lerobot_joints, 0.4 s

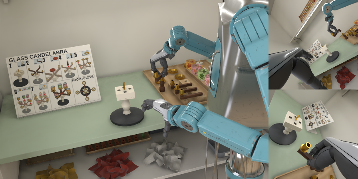R joints -1 28 -13 135 -3 -100 39, 360 -299 169, -6 -13 -99, 94 -35 -1, 8, tips 16 33 124, 23 56 125, 5 57 126. L joints -24 29 -13 133 45 -32 -28, 325 114 173, 39 -37 -84, -62 57 -54, 96, tips 15 12 123, 21 -106 124, 4 -106 125. Torso joints 419. Base. Camera 171 1050 763, 21 -87 -44, -98 -19 -8
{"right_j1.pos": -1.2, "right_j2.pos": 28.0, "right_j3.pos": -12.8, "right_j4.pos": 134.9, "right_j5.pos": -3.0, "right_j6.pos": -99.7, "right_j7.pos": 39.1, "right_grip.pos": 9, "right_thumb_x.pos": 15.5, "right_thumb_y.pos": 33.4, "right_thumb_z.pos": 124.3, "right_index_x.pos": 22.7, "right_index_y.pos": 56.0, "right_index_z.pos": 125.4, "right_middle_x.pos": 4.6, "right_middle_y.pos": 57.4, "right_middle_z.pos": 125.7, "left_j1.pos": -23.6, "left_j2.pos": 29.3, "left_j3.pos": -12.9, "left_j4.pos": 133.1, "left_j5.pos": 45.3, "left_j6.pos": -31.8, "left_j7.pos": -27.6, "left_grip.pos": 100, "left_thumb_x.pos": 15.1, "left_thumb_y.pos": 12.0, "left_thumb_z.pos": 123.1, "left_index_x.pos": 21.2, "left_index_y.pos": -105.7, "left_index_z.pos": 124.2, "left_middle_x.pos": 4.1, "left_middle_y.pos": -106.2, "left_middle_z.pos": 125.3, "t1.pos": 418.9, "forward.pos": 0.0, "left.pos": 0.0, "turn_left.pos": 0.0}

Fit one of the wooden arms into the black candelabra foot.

{"right_j1.pos": 15.5, "right_j2.pos": 21.1, "right_j3.pos": -25.8, "right_j4.pos": 126.9, "right_j5.pos": 0.3, "right_j6.pos": -104.7, "right_j7.pos": 28.8, "right_grip.pos": 0, "right_thumb_x.pos": 18.3, "right_thumb_y.pos": 58.9, "right_thumb_z.pos": 113.6, "right_index_x.pos": 20.3, "right_index_y.pos": 40.3, "right_index_z.pos": 118.4, "right_middle_x.pos": 4.8, "right_middle_y.pos": 47.5, "right_middle_z.pos": 121.3, "left_j1.pos": -23.6, "left_j2.pos": 29.3, "left_j3.pos": -12.9, "left_j4.pos": 133.1, "left_j5.pos": 45.4, "left_j6.pos": -31.8, "left_j7.pos": -27.6, "left_grip.pos": 100, "left_thumb_x.pos": 15.1, "left_thumb_y.pos": 12.0, "left_thumb_z.pos": 123.1, "left_index_x.pos": 21.2, "left_index_y.pos": -105.7, "left_index_z.pos": 124.2, "left_middle_x.pos": 4.1, "left_middle_y.pos": -106.2, "left_middle_z.pos": 125.3, "t1.pos": 418.9, "forward.pos": 0.0, "left.pos": 0.0, "turn_left.pos": 0.0}
